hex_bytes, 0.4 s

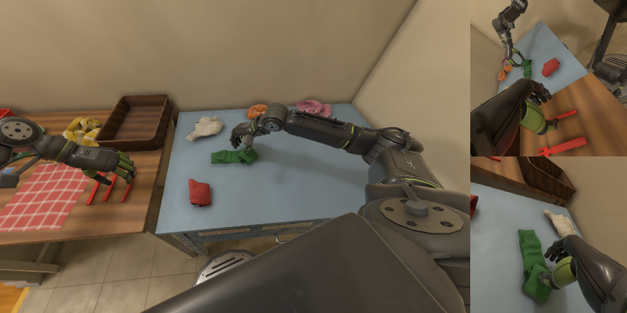R 23 494 427, -1 100 -1, -77 0 63, 31, tips 15 24 124, 21 70 125, 4 70 125, -13 71 121, -28 72 109. L -358 440 246, 0 100 -1, -99 0 -16, 44, tips 15 -17 124, 21 -76 126, 4 -76 125, -13 -77 122, -28 -79 109. Base. Head -22 52. Camera 1374, 0 79 61, 100 0 0

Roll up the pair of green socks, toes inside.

80072077C5D07FB7E9AE78008008008008008008008008008008008008008008008017FC7FE80080080089C800800800800800800800800800800800800800800800800800800800800
